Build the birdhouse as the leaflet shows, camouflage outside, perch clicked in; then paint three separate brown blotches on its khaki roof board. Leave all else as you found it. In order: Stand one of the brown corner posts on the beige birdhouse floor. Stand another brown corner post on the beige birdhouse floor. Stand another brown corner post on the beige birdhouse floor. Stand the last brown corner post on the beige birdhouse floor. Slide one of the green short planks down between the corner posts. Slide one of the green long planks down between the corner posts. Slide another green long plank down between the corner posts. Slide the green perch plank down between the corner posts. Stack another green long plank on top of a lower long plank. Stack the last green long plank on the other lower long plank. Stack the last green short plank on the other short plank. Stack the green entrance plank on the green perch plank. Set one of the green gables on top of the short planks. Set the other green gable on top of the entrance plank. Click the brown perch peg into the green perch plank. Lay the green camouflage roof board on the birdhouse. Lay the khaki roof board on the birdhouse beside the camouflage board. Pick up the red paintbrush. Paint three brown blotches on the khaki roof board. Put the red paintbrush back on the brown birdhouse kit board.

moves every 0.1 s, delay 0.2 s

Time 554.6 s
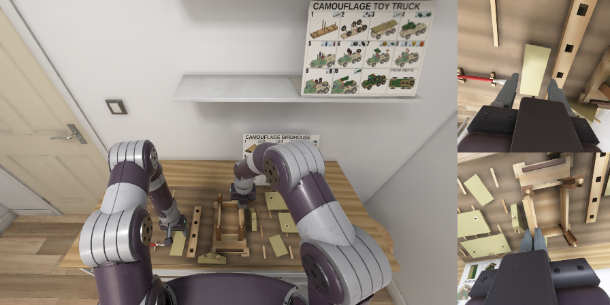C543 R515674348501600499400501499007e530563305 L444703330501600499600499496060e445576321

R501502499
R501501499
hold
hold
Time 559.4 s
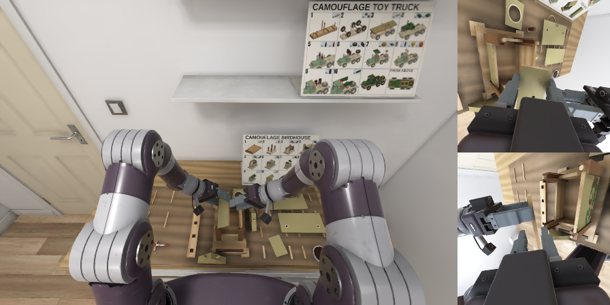C543 R506656338426566509567573511030e548557300 L495664348566574510575434492054e455560310

hold
hold
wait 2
L499500499
hold
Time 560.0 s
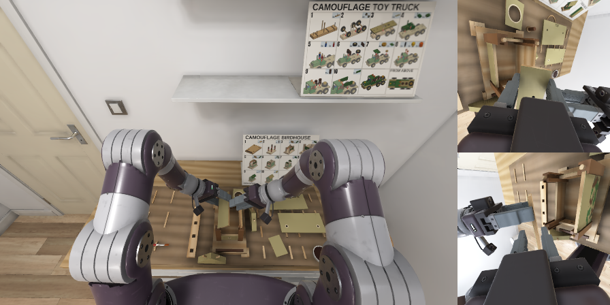C543 R506656338426566509567574510030e548557300 L495664348566574510575434492054e455560310

hold
hold
R498502499
R495505499
R491509500
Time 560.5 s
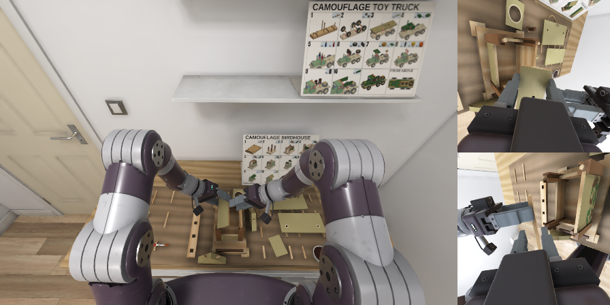C543 R506657338426566509567574510030e548557300 L495665348566574510575434492054e455560310

R488512501
R487513500
R487512500
R491508500
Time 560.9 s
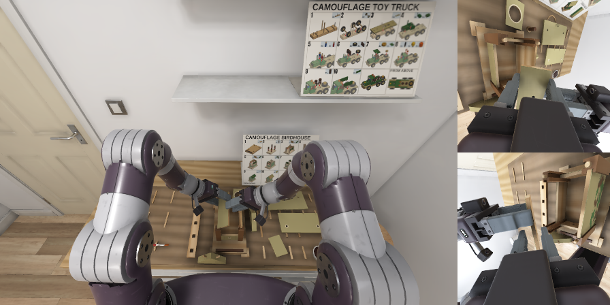C543 R501661339426566509567574510030e546560303 L495665348566574511575434492054e455560310

R495504500500501501470
R498501500
R500500499501500500500
hold
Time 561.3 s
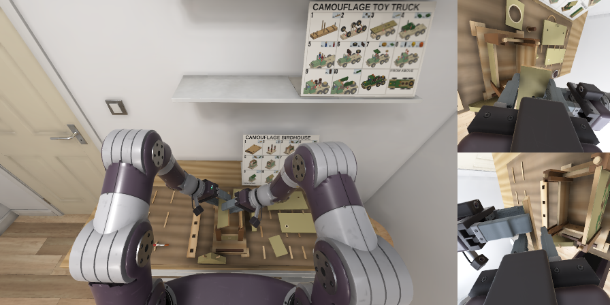C543 R498665339425566509566574510013e543563305 L495665348566574510575434492054e455560310

R500499499 L499499499500500500519
hold
L500499499
hold
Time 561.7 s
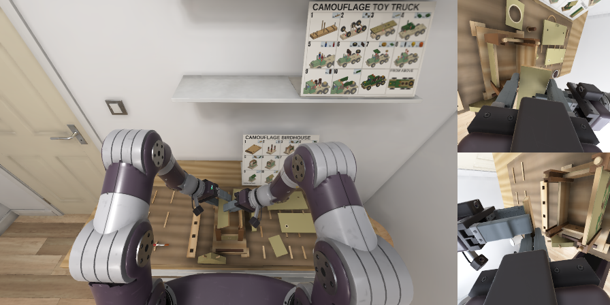C543 R498665339425566510567574510007e543563305 L495665348566574511575434491072e455560310

L500498498
L497496498
L492493498
R499500499499500497500 L482490496500500502500
R497501501499500493500 L471489493499500506500
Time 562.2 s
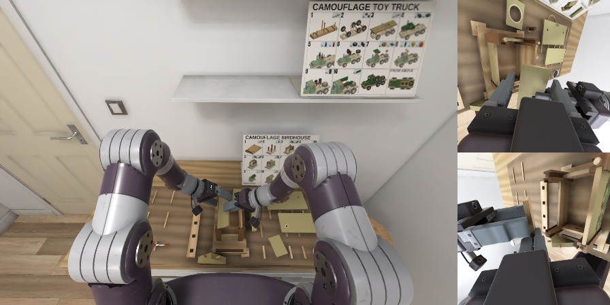C543 R498665339425566510567574510007e543563305 L494664348566574510575434491073e455560310

R494503503498501486500 L457492490498500510500
R491505505496501479500 L447495489498500513500
R490505506495501475500 L446499489498500515500
R490505507496502473500 L449501489498500515500
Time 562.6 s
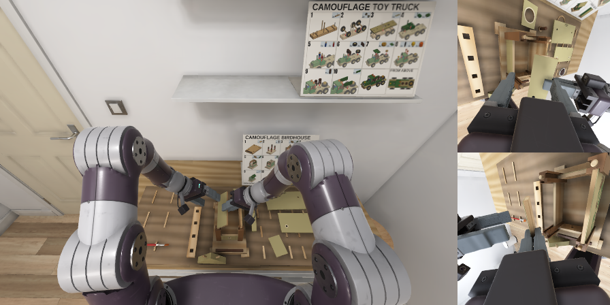C543 R496666340436577508577563508007e540561304 L479660345558581509581442492073e449555305

R491505508496502473500 L455502491498500513500
R491504509497502473500 L463501492498500512500
R493505509498502474500 L472501493498500509500
R496505507498502478500 L484500495498500506500
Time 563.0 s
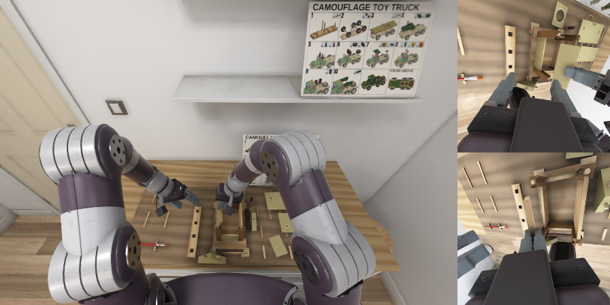C543 R493668344466594503594534504007e528557304 L461660341544589508590456494073e444551299

R498505504499502484500 L493500497
R500504502500501491500 L499500498500501502500
R501502500
L501499499
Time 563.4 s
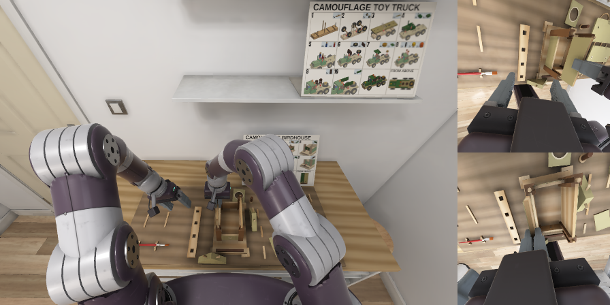C543 R490671347499600500600501501007e517562306 L453661339536593506593464495073e443550298

hold
hold
L501499499
hold
R502499499
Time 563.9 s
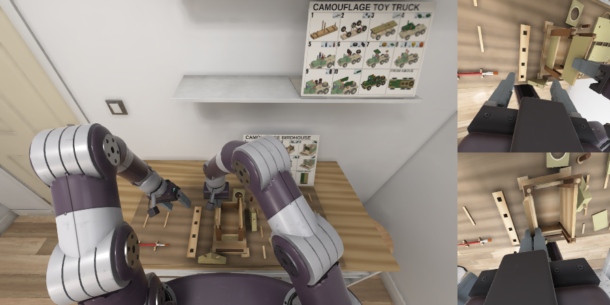C543 R490671348500600501600500501007e515563306 L452661339535593506593465494073e443550298

L502499499
R502499499
L502499499
hold
hold
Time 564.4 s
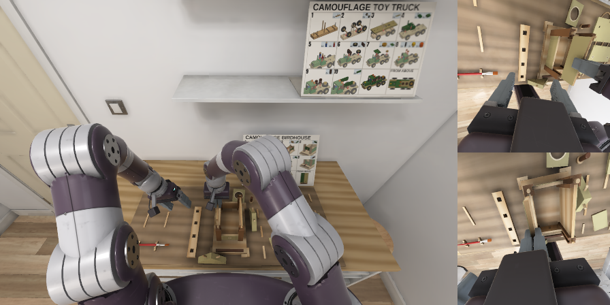C543 R490671348500600500600500501007e515563306 L453661339535593506593465494073e443550298

hold
R501500499
R501502500
R501504500
R501505500499501499500
R501505500
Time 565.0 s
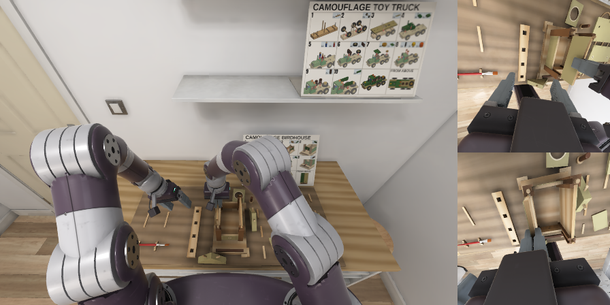C543 R490672348500600500600500501007e515563307 L453661339535593506593465494073e443550298

R501505500500500500500
R501505499
R501505499
R501505499
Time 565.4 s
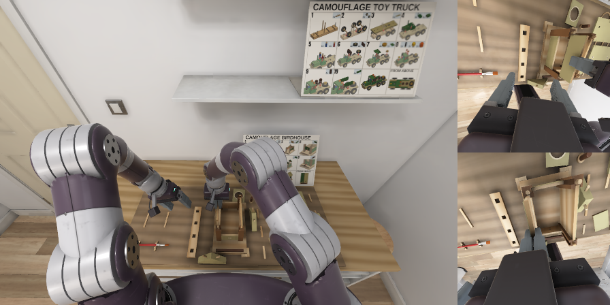C543 R490674348501600499600499500007e514565308 L453661339535593506593465494073e443550298

R501503499
R501501499
R501500499
hold
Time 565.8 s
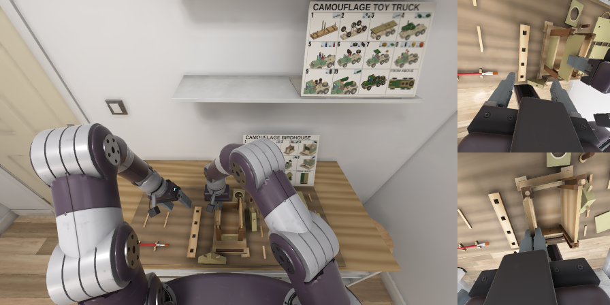C543 R490677348501600500600499500007e514566309 L453661339535593506593465494073e443550298

hold
R501503499
R501507499
R501513499
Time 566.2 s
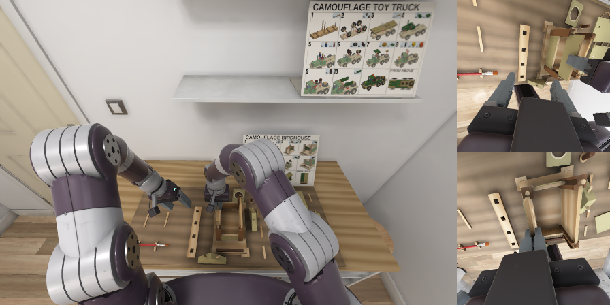C543 R490677348501600500600499500007e514567309 L453661339535593506593465494073e443550298

R501519499
R501521499
R501519499
R501513499
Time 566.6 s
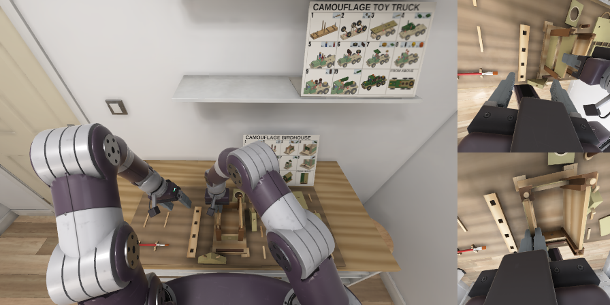C543 R490684348501600499600499500007e512570311 L453661339535593506593465494073e443550298

R501507499500500500515
hold
hold
R501500499 L501499499
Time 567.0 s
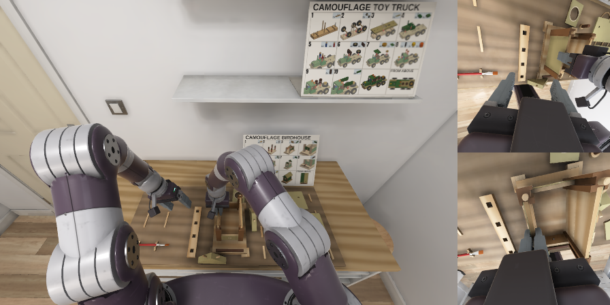C543 R490689348501600499600499500022e511575313 L453661339535593506593465494073e443550298

R501499499
R501496499
R501491499
R501483498
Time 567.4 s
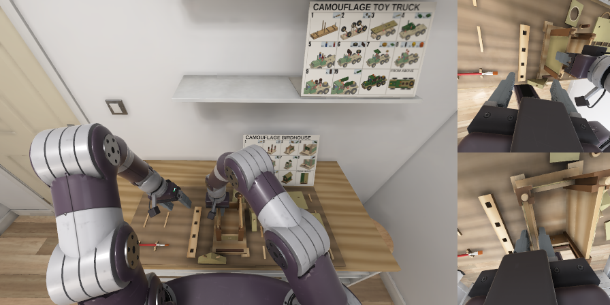C543 R490690348501600499600499500022e511575313 L453661339535593506593465494073e443550298

R504476498
R512474496500499500500
R522476492500497500500
R536483489500495500500
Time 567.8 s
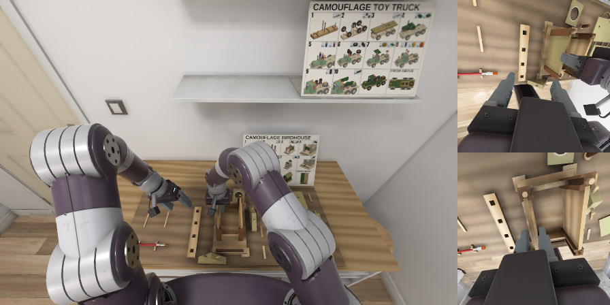C543 R491681348501600500600499500022e513570311 L453661339535593506593465494073e443549298

R549491485500494500540
R556498482500493500540
R558502480499493499536
R557510481499493499500
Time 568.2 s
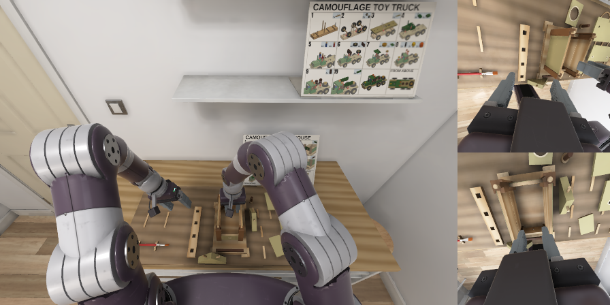C543 R505676344500600500600500507033e522561307 L453661339535593506593465494073e443550298

R554518482500493499500
R550528483500494499500
R547536485500494499500
R546540486500494499500
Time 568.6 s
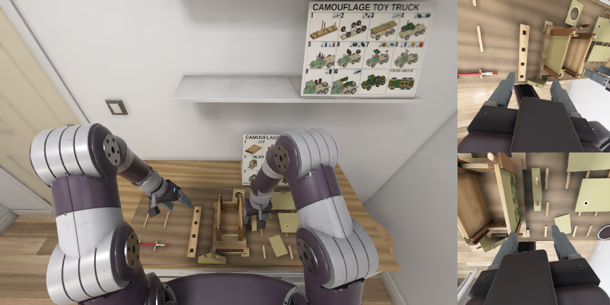C543 R531681335500600500598500518069e535558308 L453661339535593506593465494073e443550298

R543539486500495499500
R536532488500496499500
R527524491500497500500e522524502 Le500500499
R516514496501498500500
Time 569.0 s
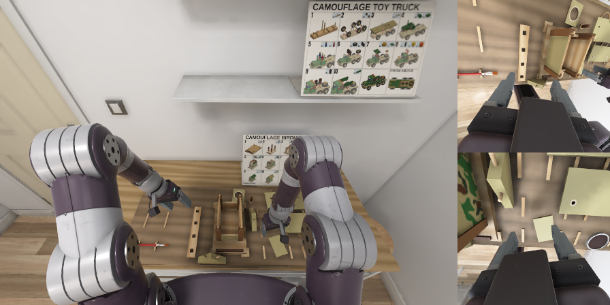C543 R549698329500600499597500526069e546570318 L453661339535593506593465494073e442550298

R507505499
R503500501
R501499500
hold
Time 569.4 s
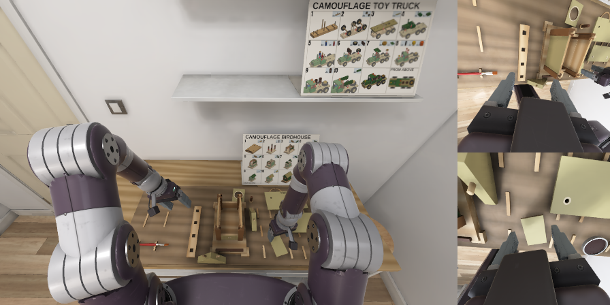C543 R555703327500600500596500529069e553576320 L453660339535593506594465494073e442549298

hold
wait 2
R499500499 L499499499
hold
hold
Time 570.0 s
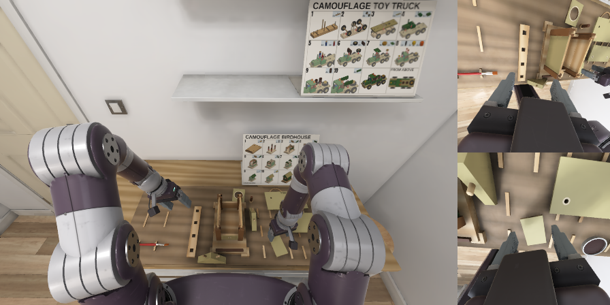C543 R555703327500600500596500528069e553576319 L453660339535593506594465494073e442549298

hold
R500503498 L507499498500500498500
R500508498 L516498497500500495460
R500515499 L531497496501500491460
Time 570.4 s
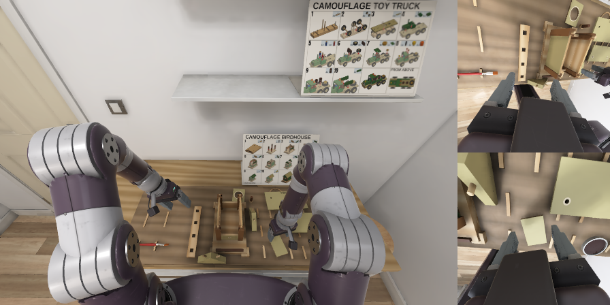C543 R555703327500600500596500528069e553576319 L453660339536593506593465494073e442549298

R499519499 L545496495502500486460
R499520499 L556494493502500482486
R499519499501500500500 L562493492502501480500
R500513499 L561493493503501481500
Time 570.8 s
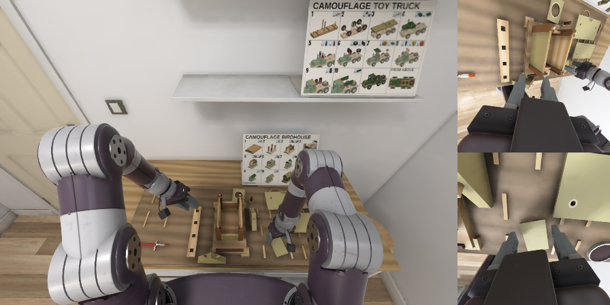C543 R554710327500600499596500528069e553582320 L468659338550587507587451493033e445549298

R500507499 L552493494503500483500
Re500504497 L531495495502500489500e506505505
Re499502491 L510497497501500495500e502502504
hold
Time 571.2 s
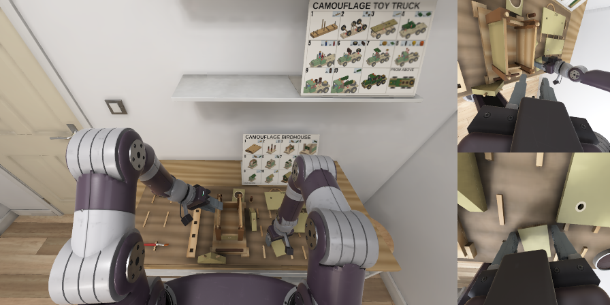C543 R554715327500600500596500528069e553588322 L491657335569572509573432491030e451552300

R500499499e500500496
Re500500496
hold
hold
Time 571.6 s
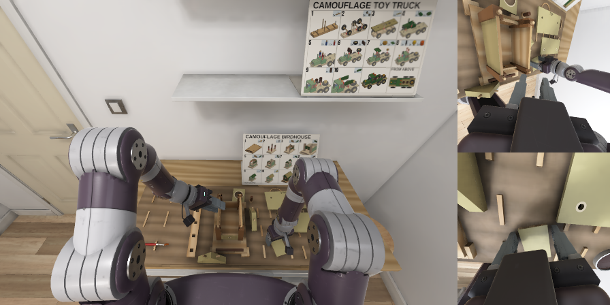C543 R554715327500600500596500528069e553588319 L492656335571570509571430491030e452552301

hold
R500499500
hold
hold
hold
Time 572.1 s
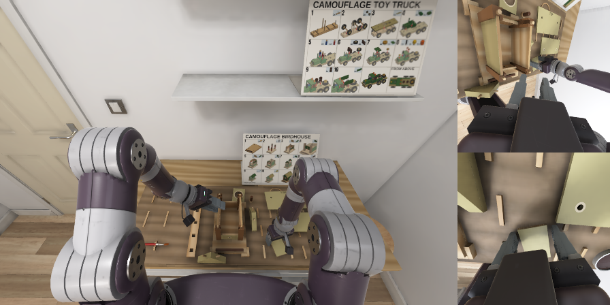C543 R554715327500600500596500528069e553588319 L492656335571570509571430491030e452552301

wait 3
R500500500501500500460
R500500500501500500460 L506499499500500498500
R500499499500500500460 L515498498500500495500
R500499499500500500490 L514498497
R500499499500500500490 L506498498501500498500
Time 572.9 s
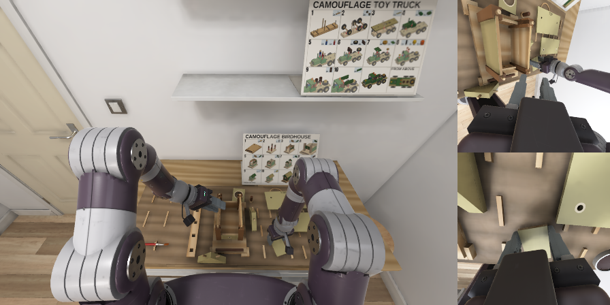C543 R554715327500600501596500528054e553588319 L493656335571569509570429491030e452552301

R500497499500500500490
R499493500
R494485501500501500500
R488477503500502500500e489478501 Le500501501
